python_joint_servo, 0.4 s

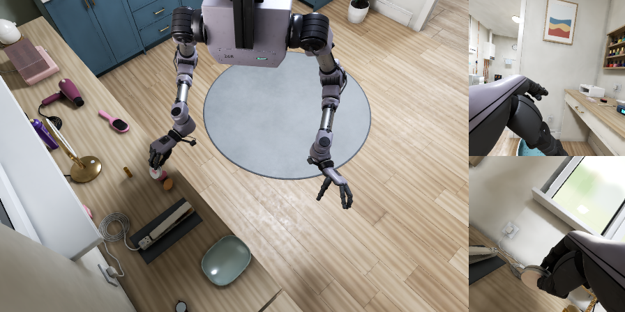R joints -33 15 122 117 40 -100, 368 -359 157, 57 -36 -74, 63 -39 67, 11, tips 14 31 124, 21 56 126, 5 56 125, -12 43 56, -28 40 51. L joints -26 21 107 114 32 -43, 419 387 127, 82 -7 -57, -37 -82 -43, 96, tips 15 12 123, 26 -105 124, 5 -106 125, -16 -106 122, -40 -102 103. Torso joints 566. Base. Camera 997 153 1335, -52 -13 -84, -16 98 -6
right.servo_j([-0.581, 0.263, 2.128, 2.041, 0.706, -1.741])
right.gripper.move(0.011)
right.move_thumb(0.014, 0.031, 0.124)
right.move_index(0.021, 0.056, 0.126)
right.move_middle(0.005, 0.056, 0.125)
right.move_ring(-0.012, 0.043, 0.056)
right.move_little(-0.028, 0.040, 0.051)
left.servo_j([-0.450, 0.373, 1.861, 1.991, 0.562, -0.745])
left.gripper.move(0.096)
left.move_thumb(0.015, 0.012, 0.123)
left.move_index(0.026, -0.105, 0.124)
left.move_middle(0.005, -0.106, 0.125)
left.move_ring(-0.016, -0.106, 0.122)
left.move_little(-0.040, -0.102, 0.103)
torso.move(0.566)
base.move(0.000, 0.000, 0.000)

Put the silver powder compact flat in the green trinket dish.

right.servo_j([-0.585, 0.266, 2.130, 2.040, 0.707, -1.738])
right.gripper.move(0.000)
right.move_thumb(0.017, 0.050, 0.118)
right.move_index(0.020, 0.044, 0.122)
right.move_middle(0.005, 0.049, 0.121)
right.move_ring(-0.012, 0.042, 0.056)
right.move_little(-0.027, 0.039, 0.052)
left.servo_j([-0.453, 0.371, 1.862, 1.988, 0.562, -0.745])
base.move(0.074, 0.088, 0.175)
